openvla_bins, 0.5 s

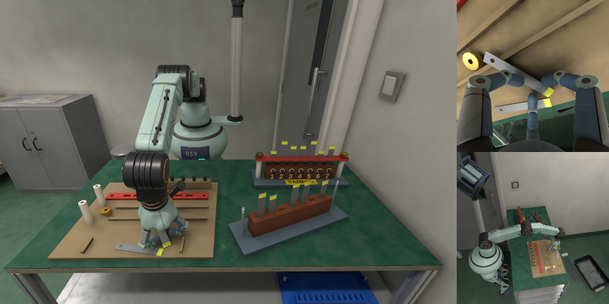R -181 227 581, -8 76 65, 52 59 -62, 31, tips 0 -24 133, 20 12 133, -20 11 132. Base. Camera 493, 0 -88 -47

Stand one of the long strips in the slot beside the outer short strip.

128 132 130 128 128 128 40 128 132 128 125 126 128 131 126 128 128 128 128
